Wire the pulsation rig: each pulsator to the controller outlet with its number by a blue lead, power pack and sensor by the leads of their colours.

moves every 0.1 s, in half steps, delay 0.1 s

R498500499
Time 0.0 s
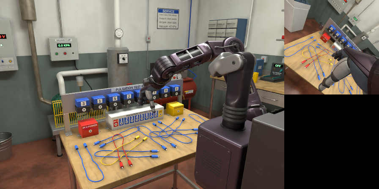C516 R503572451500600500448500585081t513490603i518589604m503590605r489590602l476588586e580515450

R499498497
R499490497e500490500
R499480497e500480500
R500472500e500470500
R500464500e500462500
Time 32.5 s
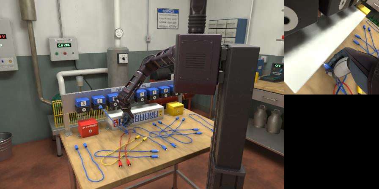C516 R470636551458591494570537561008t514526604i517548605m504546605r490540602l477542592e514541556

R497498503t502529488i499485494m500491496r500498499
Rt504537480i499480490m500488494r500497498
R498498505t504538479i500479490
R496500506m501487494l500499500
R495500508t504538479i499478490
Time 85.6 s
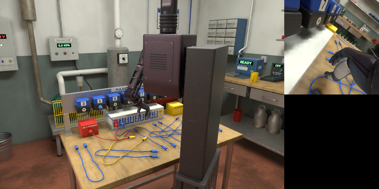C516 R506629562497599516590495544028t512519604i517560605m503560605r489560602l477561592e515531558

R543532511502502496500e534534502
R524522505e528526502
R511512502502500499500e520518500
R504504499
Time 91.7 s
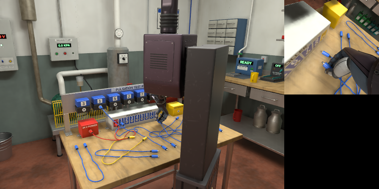C516 R525636568460591494578538550008t514527605i517548606m504547605r490541602l477542592e561532559

R477500544501486502500
R480500537501490502500
R484500529503494500500
R487500519502496499500
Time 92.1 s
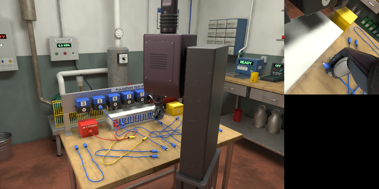C516 R521636577460591492573537557008t514527605i517548606m504547605r490541602l477542592e558532560

R491498514
R494498509
hold
R495500504
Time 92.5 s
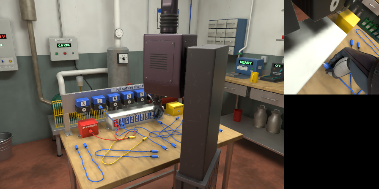C516 R520636578460591491573537557008t514526605i517548606m504547605r490541602l477542592e557533560

hold
hold
hold
R495498504t502530487i500483493m500491496l500499500
Rt504538479i500478489m500488494r500496498
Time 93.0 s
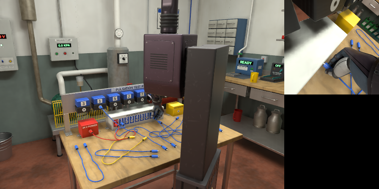C516 R520636578460591491573537557008t514527605i517548606m504547605r490541602l477542592e557533560

R494498505t504539478i499477488
R492498506m501488494
R490498510t505539478i499476489r501495498
R488498511m502487494l500499500
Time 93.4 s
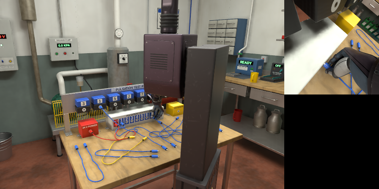C516 R520636579460591491573537557007t513527605i517548606m503547605r489541602l477542592e557533560

R485498513
R483498515
R482496516
R482498513t504540477i498475487l500499500
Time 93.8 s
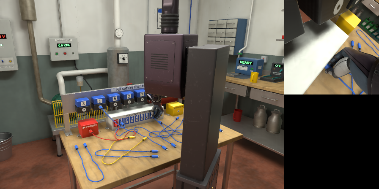C516 R520636580461591491573537557007t514527605i517548606m507546606r489541602l477541592e556533560

R485498513
R485498513
R486500515
hold
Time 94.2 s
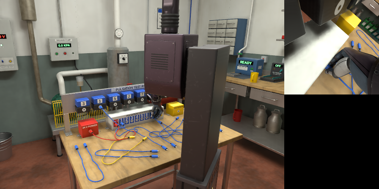C516 R519636580461592491573537557007t513527605i518547606m507546606r489541602l477540592e555533560

R490500510
R494500502
R498500497
R500500490
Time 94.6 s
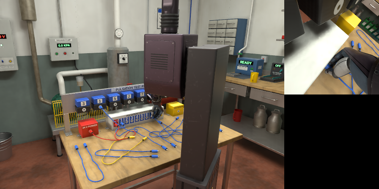C516 R520636580460591491573537557007t514527605i518547606m507546606r489540602l477540592e556533560

R500498490
hold
hold
R500500493
R501500492
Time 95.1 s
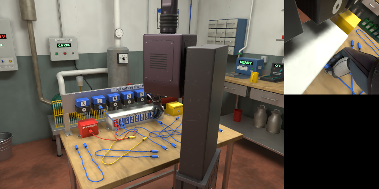C516 R520636579460591492573537557007t515527605i518548606m508547606r489540602l477540592e557533560

hold
hold
R500498497
hold
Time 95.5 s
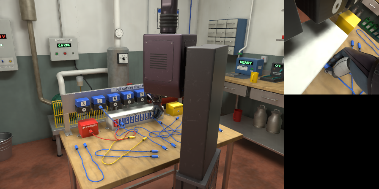C516 R520636579460591492573537557007t515527605i518547606m508547606r489540602l477540592e557533560

hold
hold
R499498498
hold
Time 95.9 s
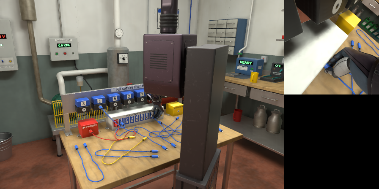C516 R520636579460591492573537557007t515527605i518547606m508547606r489540602l477540592e557533560

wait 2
Rt503540478r501496498
Rt502536482i498480490m496489494r501499499l499503500
Rt499516494i499495497m496501498r500507500l497512501
Rt497493500i500512499m499513500r499521501l498521501
Rt498486500i500516499m500514499r499520501l501522500
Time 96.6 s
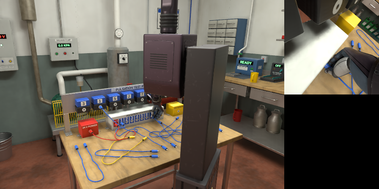C516 R519636579460591492573537557011t514528604i518551606m504551606r489548602l474551593e557533560

Rt498484500i500516499m500515500r501513500
Rt499490500i500508500m499508500r501508499
R500500497t500497500i500502500l501503499
Ri500499500
